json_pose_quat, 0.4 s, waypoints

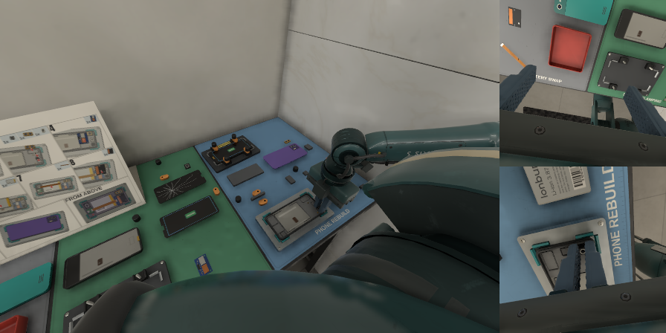R 245 -367 32, 0 1 -100, -100 0 0, 8. L 356 326 273, 0 0 -100, 0 -100 0, 110. Base. Head -32 45. Camera 98 -43 482, 60 -37 -71, -53 -85 0
{"right": {"position": [0.245, -0.367, 0.032], "rotation": [0.001, -0.707, 0.707, 0.003], "gripper": 0.008}, "left": {"position": [0.356, 0.326, 0.273], "rotation": [0.000, 1.000, 0.000, 0.000], "gripper": 0.110}, "base": [0.000, 0.000, 0.000], "head": [-0.555, 0.784]}

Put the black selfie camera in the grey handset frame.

{"right": {"position": [0.245, -0.364, 0.032], "gripper": 0.007}, "left": {"position": [0.355, 0.327, 0.273]}, "head": [-0.552, 0.784]}
